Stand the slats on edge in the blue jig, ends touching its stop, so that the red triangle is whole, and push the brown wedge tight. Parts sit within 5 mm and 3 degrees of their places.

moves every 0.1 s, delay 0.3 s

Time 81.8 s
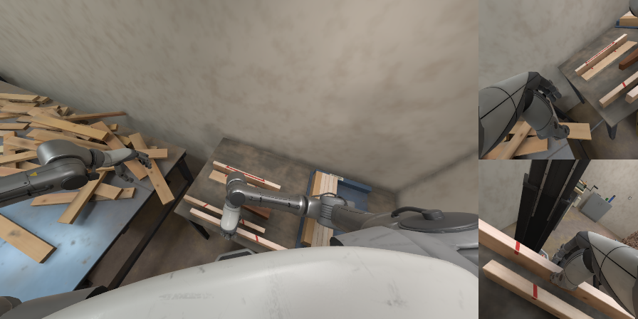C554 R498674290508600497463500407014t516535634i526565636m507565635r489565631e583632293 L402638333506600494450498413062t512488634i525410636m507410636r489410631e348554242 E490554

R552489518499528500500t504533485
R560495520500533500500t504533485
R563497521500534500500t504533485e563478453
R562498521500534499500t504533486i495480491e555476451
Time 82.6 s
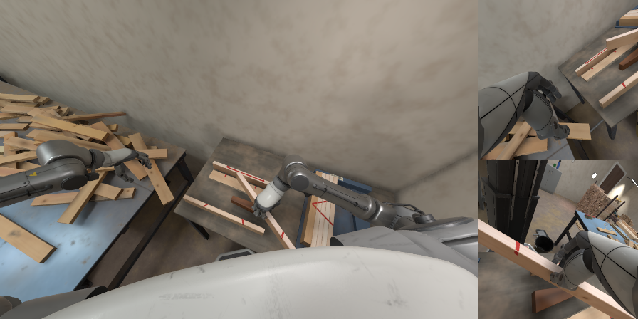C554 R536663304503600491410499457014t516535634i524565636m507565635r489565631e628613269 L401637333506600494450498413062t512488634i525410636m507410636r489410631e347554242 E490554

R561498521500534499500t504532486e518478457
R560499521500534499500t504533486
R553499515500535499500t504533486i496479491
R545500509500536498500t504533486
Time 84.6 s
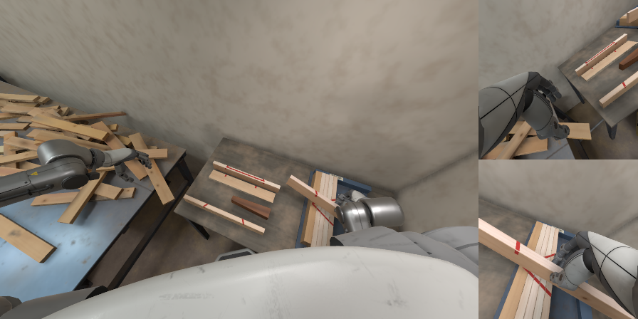C554 R606663307483599499574513566014t516535634i526565636m507565635r488565631e587632205 L401638334506600494450498413062t512488634i525410636m507410636r489410631e348555243 E490554

R514502488498539503500t504533486m499493497e497509518
R513503488499539502500t504533486e502507517
R510507489499534502500t505533486i493480491e502505514
R508510491499526502500t505533485e502503510
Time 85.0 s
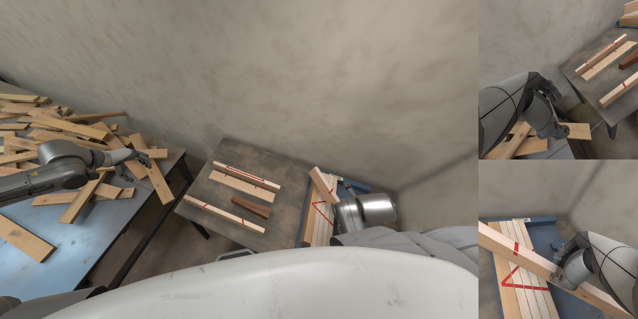C554 R613664302481598508597518513014t516534634i528563635m507565635r490566631e586634211 L401638334506600494450498413062t512488634i525410636m507410636r489410631e347555243 E490554

R504511495499516502500t505533485e501502506
R502510497500507501500t505533486r500496499e499502503
R500506499500502500500t505533486
Rt505533486
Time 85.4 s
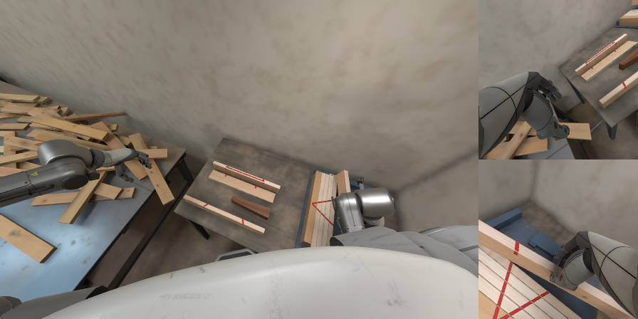C554 R618667298484597516592521467014t516535634i524565635m506565635r489564630e587635214 L401638334506600494450498413062t512488634i525410636m507410636r489410631e347555243 E490554

R500500499t505533486
Rt505533486
R501501499t505533486
R501507499501500502500t504533486
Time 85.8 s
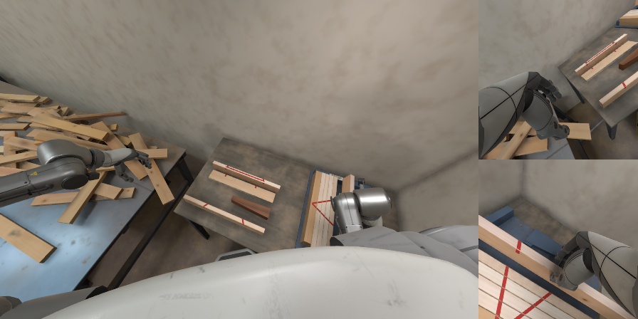C554 R618669298484597516592521466014t516535634i524565635m506565635r490564631e587636214 L401637334506600494450498413062t512488634i525410636m507410636r489410631e347554243 E490554

R501515498503500505500t504533486e504495491
R502524498504500508500t504533486e510491486
R503529499505500509500t504533486e506493489
R503527501505500508500t504533486
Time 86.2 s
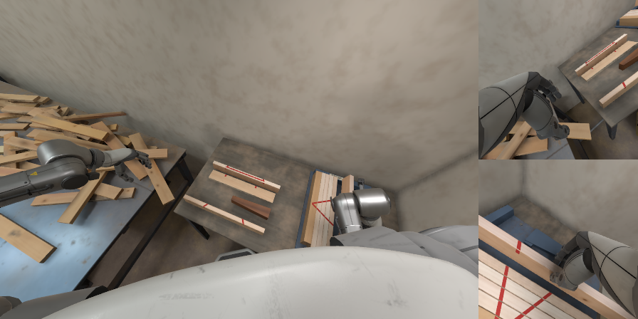C554 R618671298482597517591523466014t516535634i524565635m506565635r490564631e587635212 L401637334506600494450498413062t512488634i525410636m507410636r489410631e347554243 E490554

R501521503504500507500t504533486
R500514505502500505500t504533486m500494498
R499508506501500503500t504533486
R499503506t504533486
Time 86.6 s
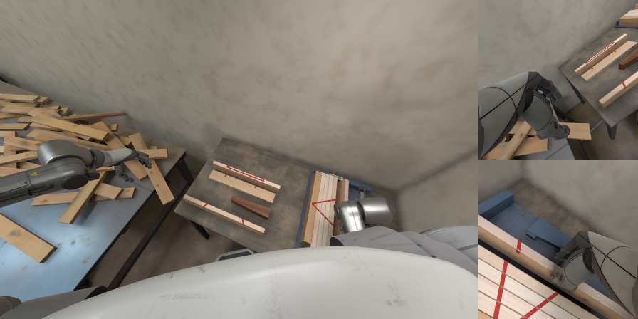C554 R618683299470593523587536468014t516535634i524565635m506565635r490564631e588633210 L401638334506600494450498413062t512488634i525410636m507410636r489410631e347555243 E490554

R499501504t504532486
Rt504532486
Rt504532486
Rt504532486
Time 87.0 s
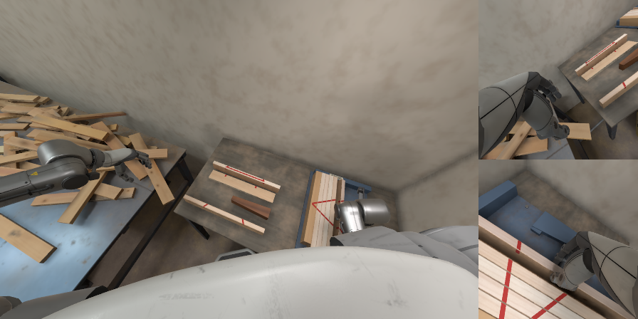C554 R617687301467591524586540468014t516535634i524565635m506565635r490564631e588634212 L401638334506600494450498413062t512488634i525410636m507410636r489410631e347555243 E490554

Rt504532486
Rt503525490i499483493m500495498
Rt501509497i500494498m500498499r500499500
Rt500499500i499500500m500501500r500501500
Ri499501500
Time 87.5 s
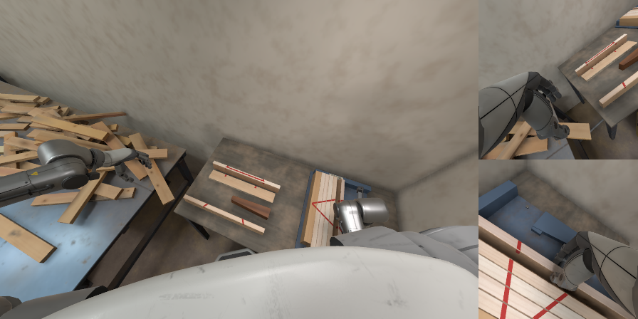C554 R617687302467591524586540468014t516535634i524565635m506565635r490564631e588634212 L401638334506600494450498413062t512488634i525410636m507410636r489410631e347555243 E490554

Rm500501500r500501500
Rt500500499i500501500m500501500r500501500
Rt500498500i500503500m500503500r500503500
Rr500503500
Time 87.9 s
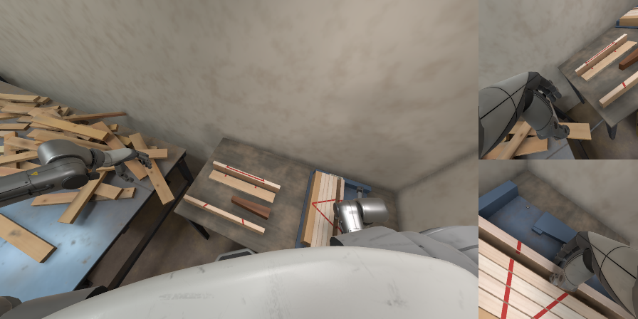C554 R617687302467591524586540468018t516532634i524567636m506566635r490565631e588635212 L401638334506600494450498413062t512488634i525410636m507410636r489410631e347555243 E490554

Rt500498500
R500499499501501500500
R499498499501502501500
R497496499501503502500
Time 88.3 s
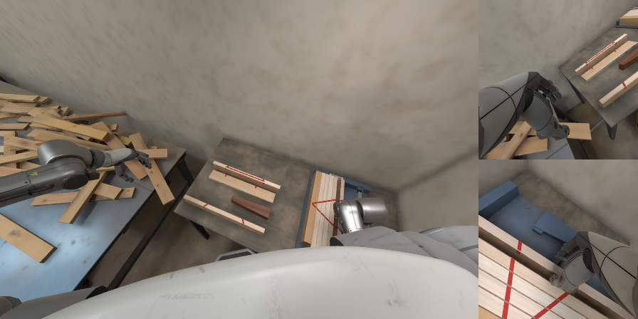C554 R617687302467591525586540468022t515531634i524569636m506569635r489568631e588635212 L401638334506600494450498413062t512488634i525410636m507410636r489410631e347555243 E490554

R495495500500503501500t500498500
R493496502500503501500e501500502
R493498503r500501500e506498500
R495499502t500501501i501500500e508498499
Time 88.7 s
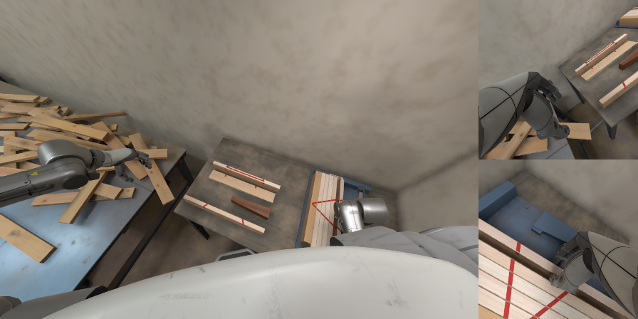C554 R616685302466590527584542466022t516532633i524570636m506570635r489569631e586635212 L401638334506600494450498413062t512488634i525410636m507410636r489410631e347555243 E490554

R496500501r499502500e508498499
R498500500
hold
Rm501499500
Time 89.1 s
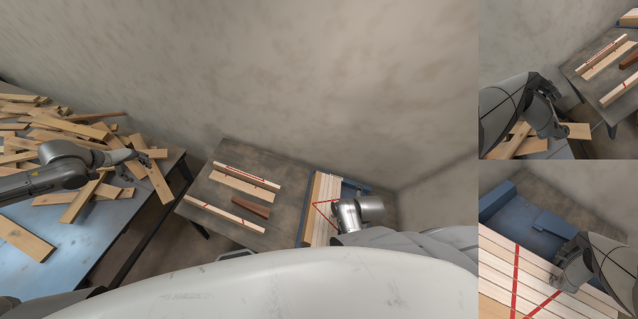C554 R613685303466590527583542464024t515530634i524570636m506570635r489570631e589634212 L401638334506600494450498413062t512488634i525410636m507410636r489410631e347555243 E490554

hold
R500499499
R501495499500500499500
R502490499499500496500m500498500
R499482501496498490500m499498500
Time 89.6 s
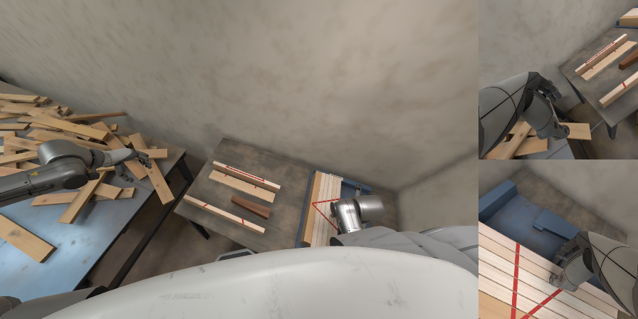C554 R613685303466590527583542464024t515530634i525571636m507571635r489571631e589634212 L401638334506600494450498413062t512488634i525410636m507410636r489410631e347555243 E490554

R493477505494495486500
R478481514495489487500m500501500e509503517
R463488522496482489500m500501500e508504522
R452494528497478493500e504507526
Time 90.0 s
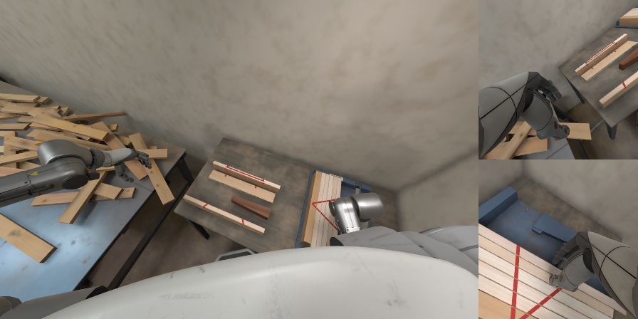C554 R613679303475594523588532464023t515531634i525570636m506569636r489571631e590635215 L401638334506600494450498413062t512488634i525410636m507410636r489410631e347555243 E490554

R447498531499476496500e502508529
R444500533500475498500e500508532
R444500532500474498500e498507535
R444500532500474498500e496506537
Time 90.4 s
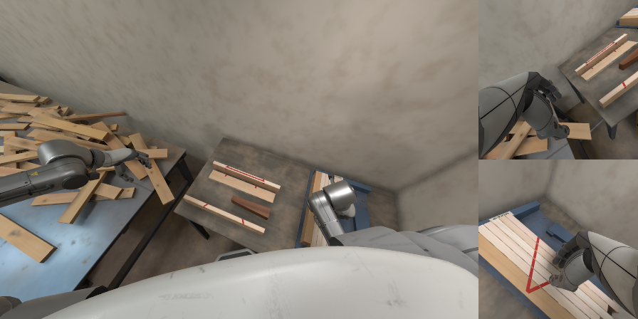C554 R596674313485598513598516489023t515531634i525570636m506570636r489571631e593637226 L401638334506600494450498413062t512488634i525410636m507410636r489410631e347555243 E490554

R443500533500474498500e493506539
R443500533501475498500e491505541
R443499532501475499500e490504541
R444499532501474499500e489502541
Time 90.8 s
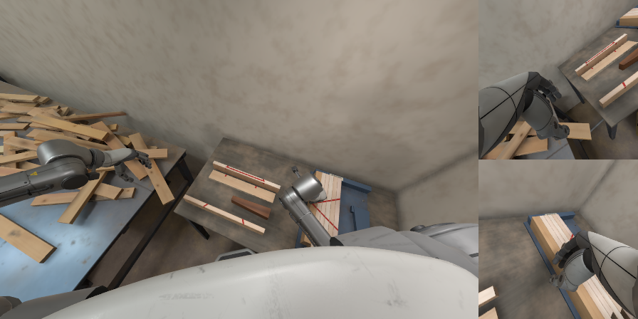C554 R571674327487599507596511527023t515531634i525570636m506570636r489571631e591640241 L401638334506600494450498413062t512488634i525410636m507410636r489410631e347555243 E490554

R443500533502474499500e487500543
R443500532502475499500e486498543
R444499532502475499500
R445500531502475499500
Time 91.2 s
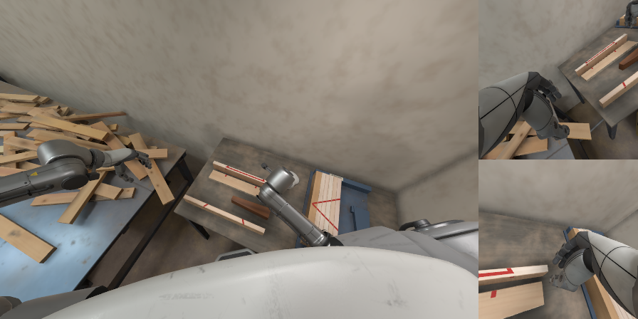C554 R546674341489599503579507561023t515531634i525570636m506570636r489571631e586641260 L401638333506600494450498413062t512488634i525410636m507410636r489410631e348554242 E490554

R448502529503476499500
R458507524503481500500e488494530
R471513516502487501500
R485514508501492501500
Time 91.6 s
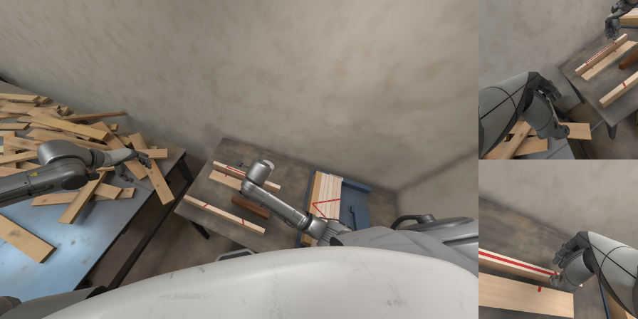C554 R522675355492600502552502586023t515531634i525570636m506570636r489571631e578639277 L402638333506600494450498413062t512488634i525410636m507410636r489410631e348554242 E490554

R495512502
R501507499
hold
R501500500500500501500
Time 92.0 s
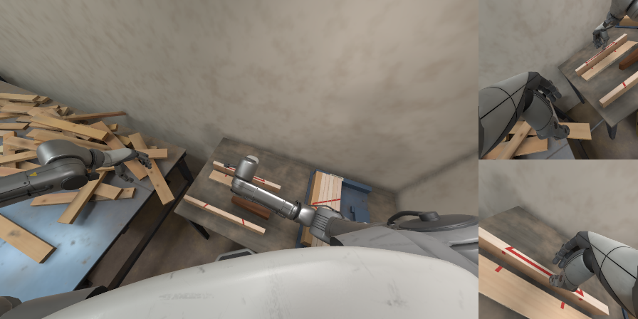C554 R511680361493600503536500593023t515531634i525570636m506570636r489571631e576638282 L402637333506600494450498413062t512488634i525410636m507410636r489410631e348554242 E490554

hold
R501501499
R501504499
R500509500
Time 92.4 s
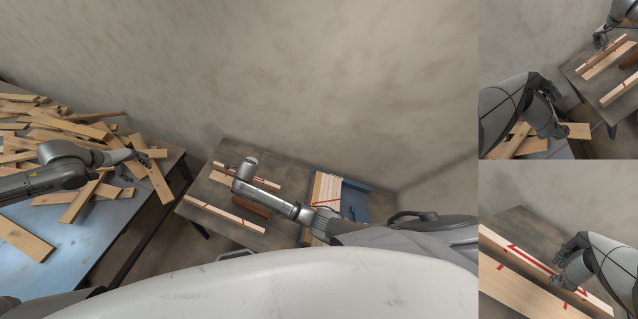C554 R511681361492600503536500593023t515531634i525570636m506570636r489571631e576638281 L402637333506600494450498413062t512488634i525410636m507410636r489410631e348554242 E490554

R500512500
R501513500
R501511499
R501507499
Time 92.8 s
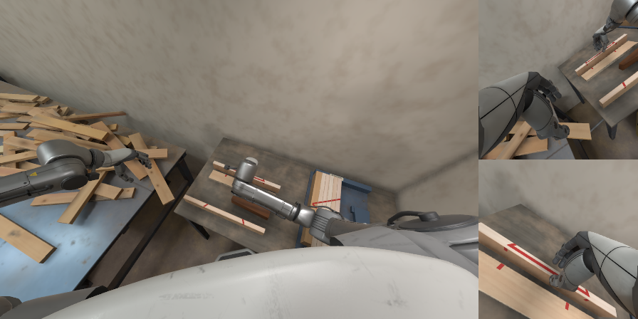C554 R510684361492600503536500593023t515531634i525570636m506570636r489571631e576638281 L402637333506600494450498413062t512488634i525410636m507410636r489410631e348554242 E490554

R501503499
hold
hold
R501499500
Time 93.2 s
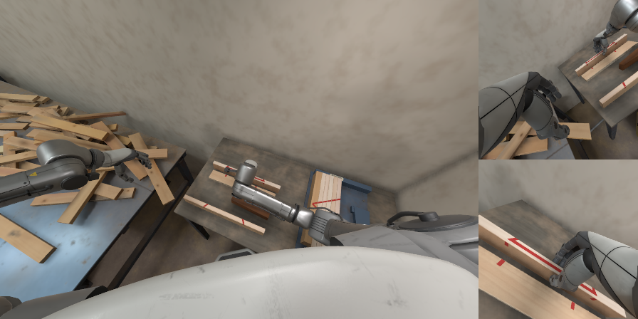C554 R511689361492600503536500593023t515531634i525570636m506570636r489571631e575639280 L402637333506600494450498413062t512488634i525410636m507410636r489410631e348554242 E490554

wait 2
Rt501504500i500496500m500496500r500497500
Rt501506500i500494500m500495500r500496500
Ri500494500m500494500r500496500
Rt500500499i500499500m500497500r500496500
Rt501514496i499492497m500496498r500493500
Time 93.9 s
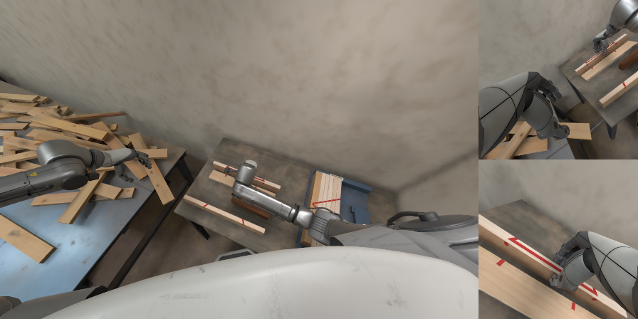C554 R510689361492600503536500593019t516532634i525568636m506568636r489569631e575639280 L402637333506600494450498413062t512488634i525410636m507410636r489410631e348554242 E490554

Rt503527490i498485494m500494496
Rt504537484i497480492m500491495r500495498
Rt504536484r500494498
R501497499t504535484
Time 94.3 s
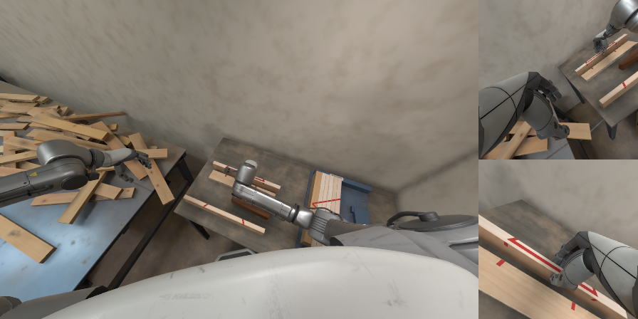C554 R510689361492600503536500593016t516533634i525565636m506565635r488564632e575639280 L402637333506600494450498413062t512488634i525410636m507410636r489410631e348554242 E490554

R501492499t504534485m499491496
R501483499t504534485e502497505
R501471499501501500500t504534485e502496508
R503461499500500500500t504534485r501494498e503496509
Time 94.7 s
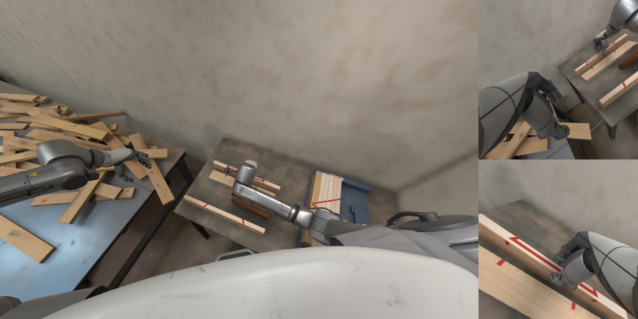C554 R510688361492600503536500593014t516535634i524566636m507565635r488564632e575639280 L402637333506600494450498413062t512488634i525410636m507410636r489410631e348554242 E490554

R506455498499497501500t504534485e506496509
R514460494497491501500t503534485e519493508
R526471490494482501500t503534485
R539483485491473501500t503534485
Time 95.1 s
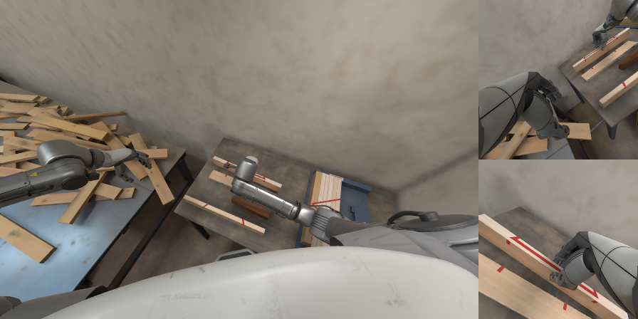C554 R511675361492600503536500593014t516535634i524566636m506565635r489563632e578637283 L402638333506600494450498413062t512488634i525410636m507410636r489410631e348554242 E490554

R549493481489467501500t503534485
R552498479490463500500t503534485e577460497
R552499479492461500500t503534485r500494497
R549499480496462500500t503534485m500491497
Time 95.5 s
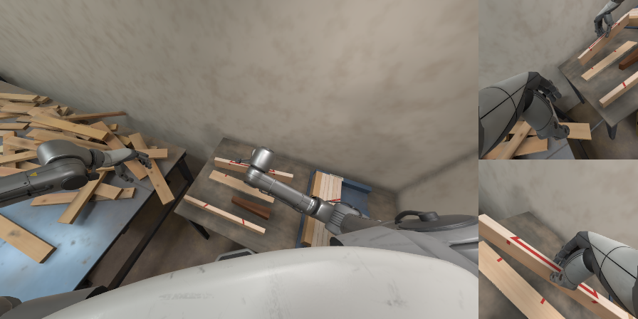C554 R523665356491599491506510599014t516535634i524566636m506565635r489563632e601630282 L402638333506600494450498413062t512488634i525410636m507410636r489410631e348554242 E490554

R546499480501462502500t503534485
R544499480505462505500t503534485r500495498
R544500480507462507500t503534485
R540503482506465508500t503534485
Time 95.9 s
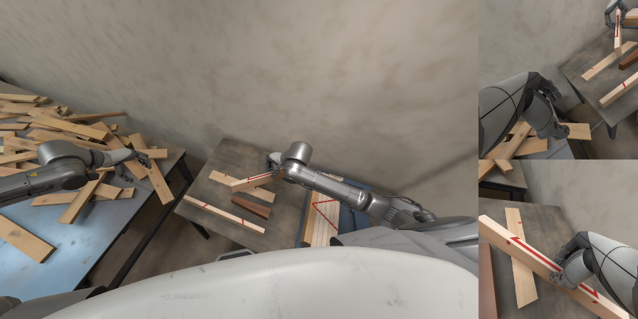C554 R545665347502598480451518585014t516535634i523566636m506565635r489563631e629608279 L401638333506600494450498413062t512488634i525410636m507410636r489410631e347554242 E490554

R535507486504471508500t503534485
R525508492503481506500t502534485
R514508497502490504500t502534485
R505507498t502534485
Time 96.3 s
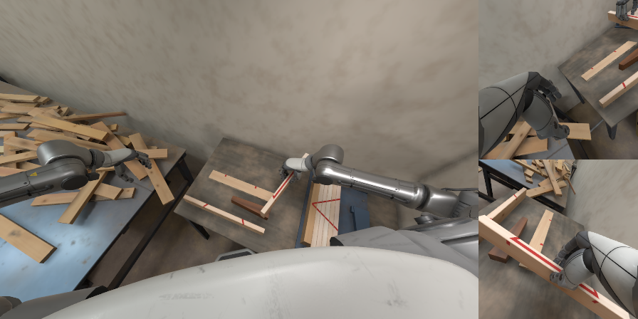C554 R562666339500600490413505548014t516535634i523566636m506565635r489563631e645583277 L401637333506600494450498413062t512488634i525410636m507410636r489410631e347554242 E490554

R502503498500499500500t502534485
Rt502534485
Rt502534485
Rt502534485
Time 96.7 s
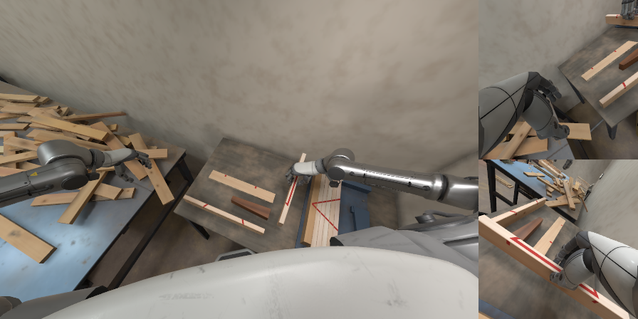C554 R567670338496600492407499536014t516535634i523566636m506565635r489563631e646579278 L401638333506600494450498413062t512488634i525410636m507410636r489410631e347554242 E490554

Rt502534485
Rt502534485
R499499499t502534485
Rt502534485
Rt502534485
Rt501534485i499480492
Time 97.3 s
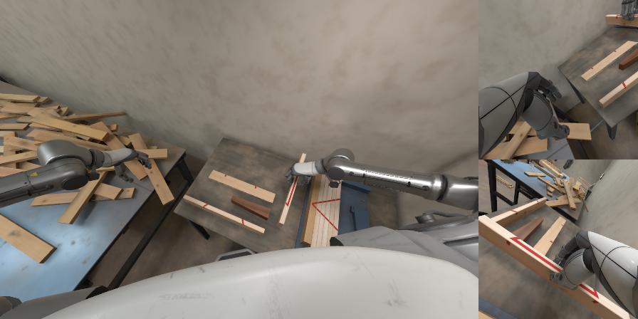C554 R567670338497600492407500536014t516535634i523566636m506565635r489563631e646579278 L401638333506600494450498413062t512488634i525410636m507410636r489410631e347554242 E490554

Rt501533485
R500499499t501534485
R500504499500499500500t501534485i497481492
R500511499t501534485
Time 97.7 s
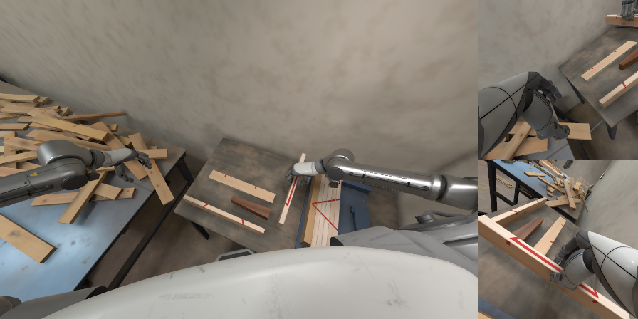C554 R567670338497600492407500536014t516535634i525566636m506565635r489564631e646579278 L401638333506600494450498413062t512488634i525410636m507410636r489410631e347554242 E490554

R500519499499498501500t501534485r500493497
R500525499499497501500t501534485
R500526499499497501500t501534485
R500525499t501534485
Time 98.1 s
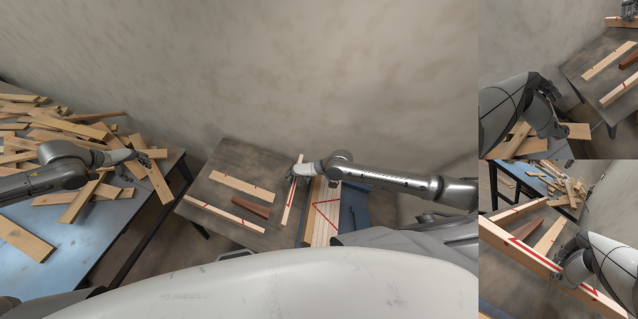C554 R567674338496600492406500534014t516535634i526565636m506565635r489564631e645583279 L401638333506600494450498413062t512488634i525410636m507410636r489410631e347554242 E490554

R500519499500499500500t501534485
R500513499t501534485
R500508499t501534485
R500505499t501534485
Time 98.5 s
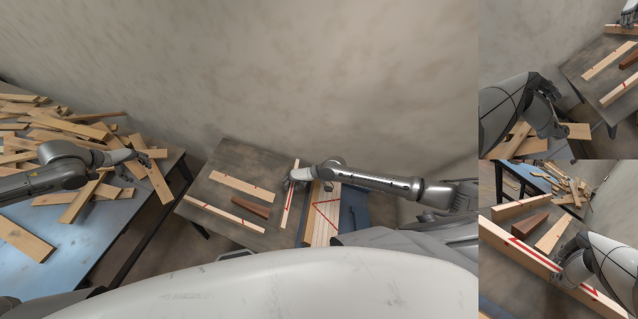C554 R567686338495599490405499531014t516535634i526565636m506565635r489564631e641589281 L401638333506600494450498413062t512488634i525410636m507410636r489410631e347554242 E490554

Rt501534485
Rt501534485
Rt501534485
Rt501534485
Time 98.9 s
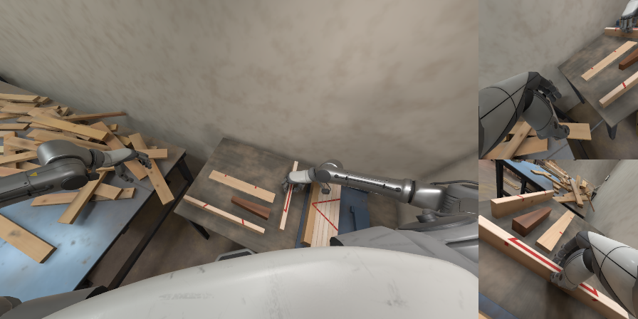C554 R567689338496599490405499531014t516535634i526565636m506565635r489564631e640591281 L401638333506600494450498413062t512488634i525410636m507410636r489410631e347554242 E490554

Rt501526490i497486495m500494497r500495498 Lt500498501i500501500m500502500r500502500
Rt500509497i499495498m500498499r500498499 Lt500496500
R501500499t500499500i501500500m500501500r500501500 Lt501483498i500509499m500505499
Ri501501500 Lt500499500i500502500m500501500
Rm500501500r500501500
Rt500500499i500501500m500501500r500501500
